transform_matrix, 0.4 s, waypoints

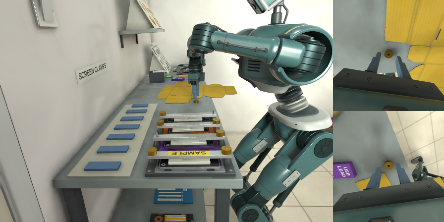R 226 -665 34, 0 0 -100, -93 36 0, 41. L 318 -170 35, -1 -1 -100, -36 -93 2, 41. Base. Camera 487 897 343, -1 -94 -34, -100 4 -7
right matrix: -0.364 -0.931 -0.004 0.226 -0.931 0.364 0.003 -0.665 -0.001 0.004 -1.000 0.034; gripper: 0.041
left matrix: 0.931 -0.364 -0.013 0.318 -0.365 -0.931 -0.014 -0.170 -0.007 0.018 -1.000 0.035; gripper: 0.041
base: 0.000 0.000 0.000

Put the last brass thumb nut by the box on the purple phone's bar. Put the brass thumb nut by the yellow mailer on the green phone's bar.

right matrix: -0.365 -0.931 -0.003 0.225 -0.931 0.365 0.003 -0.665 -0.001 0.004 -1.000 0.013
left matrix: 0.931 -0.364 -0.013 0.318 -0.365 -0.931 -0.015 -0.171 -0.007 0.019 -1.000 0.015
